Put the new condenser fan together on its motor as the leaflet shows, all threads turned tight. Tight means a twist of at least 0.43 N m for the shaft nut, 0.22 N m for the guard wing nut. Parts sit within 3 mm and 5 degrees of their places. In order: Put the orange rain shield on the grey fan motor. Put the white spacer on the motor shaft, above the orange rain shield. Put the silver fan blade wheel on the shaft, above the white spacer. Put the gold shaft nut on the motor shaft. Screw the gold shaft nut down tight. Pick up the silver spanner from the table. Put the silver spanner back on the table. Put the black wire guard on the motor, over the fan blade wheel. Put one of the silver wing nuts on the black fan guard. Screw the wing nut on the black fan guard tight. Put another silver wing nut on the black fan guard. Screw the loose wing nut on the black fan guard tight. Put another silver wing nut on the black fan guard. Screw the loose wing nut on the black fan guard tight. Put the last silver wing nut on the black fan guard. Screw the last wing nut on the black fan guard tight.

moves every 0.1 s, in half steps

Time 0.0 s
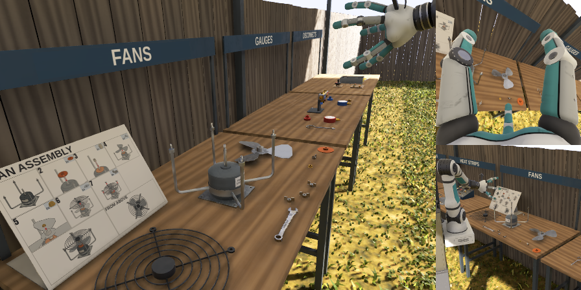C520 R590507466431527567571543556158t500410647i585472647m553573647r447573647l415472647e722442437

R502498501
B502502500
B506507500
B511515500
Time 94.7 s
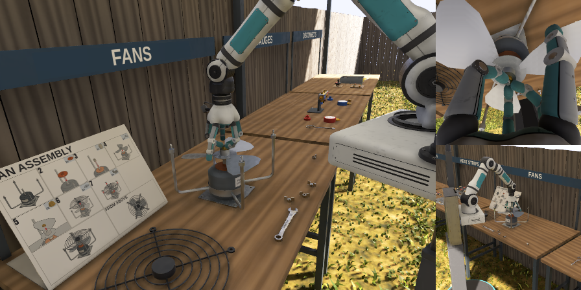C520 R498587479500600500597500475010t500487632i592470644m508510632r492511632l411471645e568459444

R502496499t500497500i506498496m502503500r498503500l493498497
Rt500493500i510497494m504506500r496506500l485495491
Rt500492501i511496493m504507501r495506501l484495491
Rt500494500i511496492l487496491
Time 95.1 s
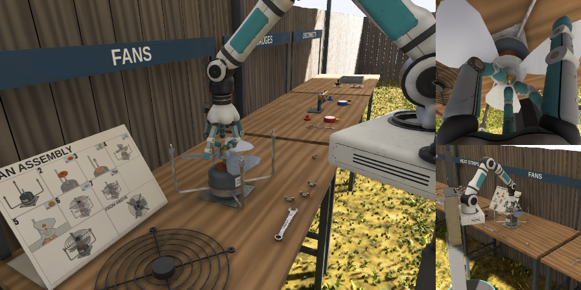C520 R498587479500600500597500475024t500480633i603467638m511516632r489516632l397466637e568459444

Rm502503501l490497492
Rl493498494
R502494501i504499497l495498495
R502488501l497499497
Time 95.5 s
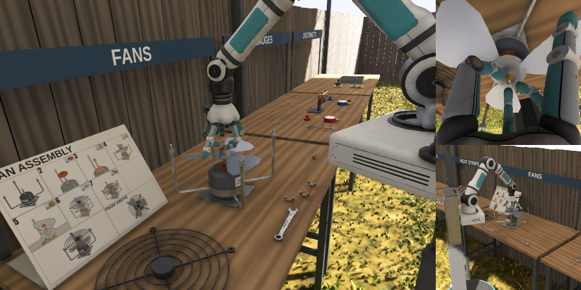C520 R498586479500600500597500475027t500478632i607465635m513518633r487517633l389464630e568459444

R502484499i504499497
R504482499i504498496
R504484499i504498496
hold
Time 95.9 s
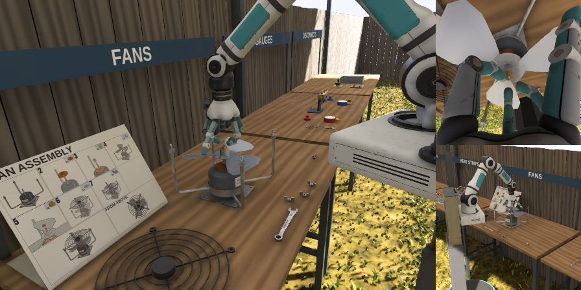C520 R498583479500600500597500475027t500478632i610464632m513518633r487517633l388464629e569457443

Ri504499496
hold
hold
R506488495500484500500t500501500i504499496
R512474489500460500500i504499496
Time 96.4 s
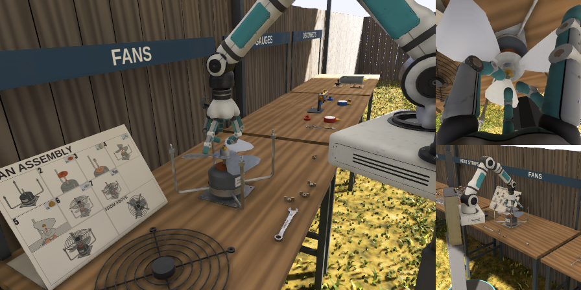C520 R498582478500600500599500484027t500478632i610464631m513518633r487517633l388464629e570457443

R519470478500432500500
R525476470500410500500
R528484467500398500500
R528488467500394500500
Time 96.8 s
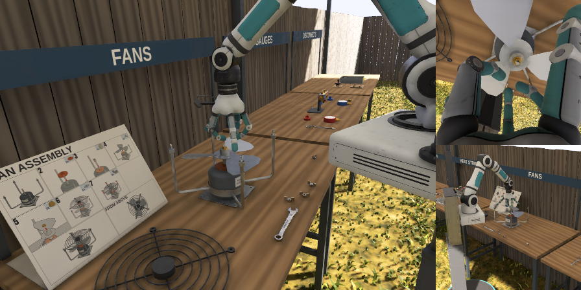C520 R503578472500600501588500548027t500479632i611464631m513518633r487517633l388464629e575452439

R528492468498392499500
R528496468498392499500
R527498470500392500500
R525498472500392500500
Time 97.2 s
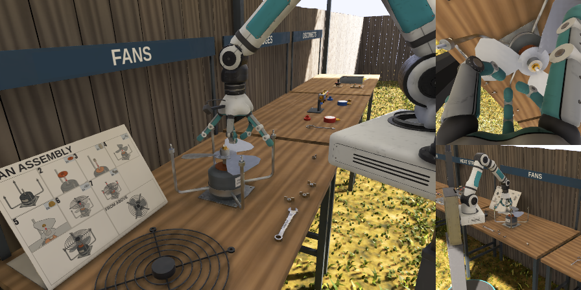C520 R508577465500600501527499596027t500479632i611464631m513518633r487517633l388464629e580449435

R525496472498392499500
R524498474498394499500
R524498474500394500500
R522498473500392500500
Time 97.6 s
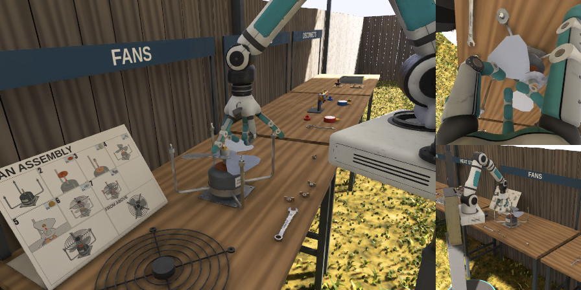C520 R512577460500600500451500587027t500479632i611464631m513518633r487517633l388464629e584447432

R522498473500390500500
R522498473500392500500
R524498474500392500500
R524498474498392499500
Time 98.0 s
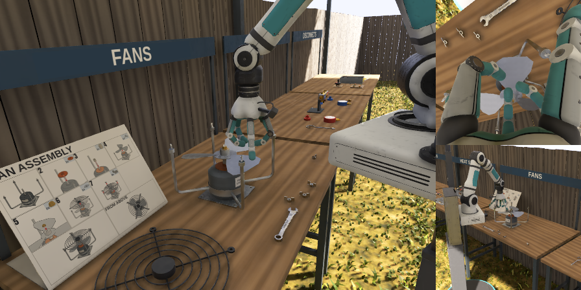C520 R517577454500600500403500525027t500479632i611464631m513518633r487517633l388464629e587445430

R522498475498392499500
R524498474500392500500
R524498474500392500500
R524500474500392500500
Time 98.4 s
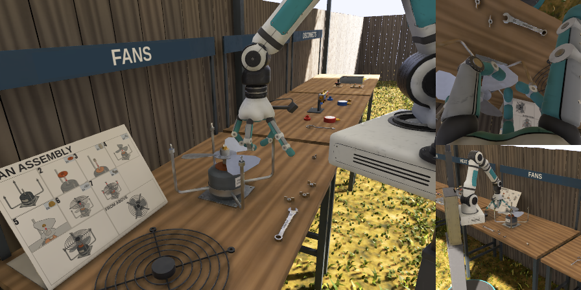C520 R521577448500600500414500448027t500479632i611464631m513518633r487517633l388464629e591444427

R522502473500392500500
R522500473500392500500
R525502472500392500500
R525502472500392500500
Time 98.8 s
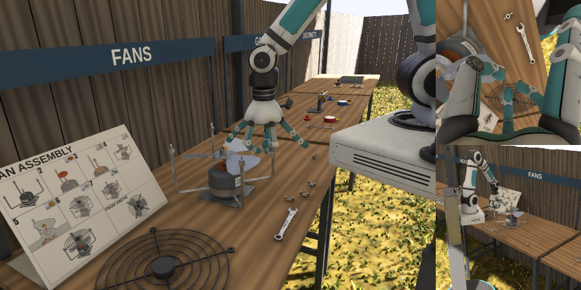C520 R526578442500600500477500403027t500479632i611464631m513518633r487517633l388464629e595443425

R527504470500394500500
R527506470500394500500
R528510468500394500500
R528514467498394499500
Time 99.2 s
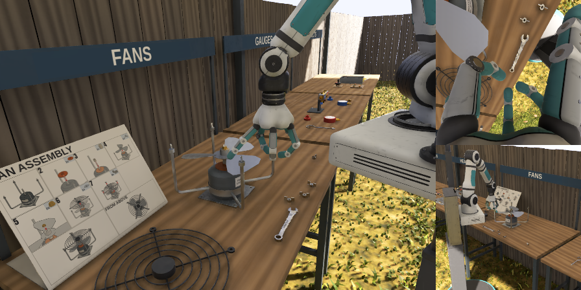C520 R531580436500600500552500415027t500479632i611464631m513518633r487517633l388464629e598442423

R529520465498402499500
R532526461500416500500
R537544459500444500500
R535566458500474500500
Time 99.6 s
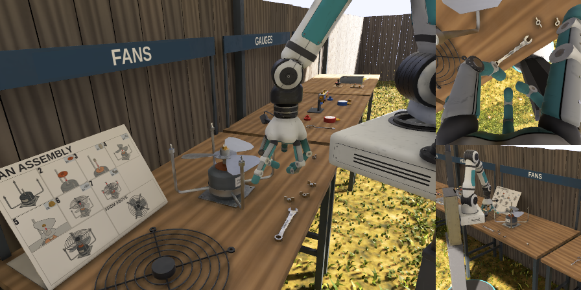C520 R538588427500600500588500453027t500479632i611464631m513518633r487517633l388464629e598442421

R528588468
R515604484
R508610494
R504610499
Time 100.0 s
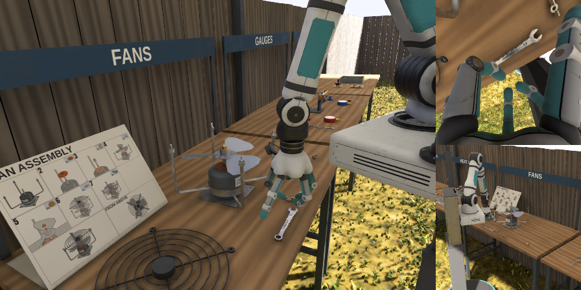C520 R540610424501600500588499453027t500479632i611464631m513518633r487517633l388464629e577449421

R502598507
R499580516
R498556522
R497532524
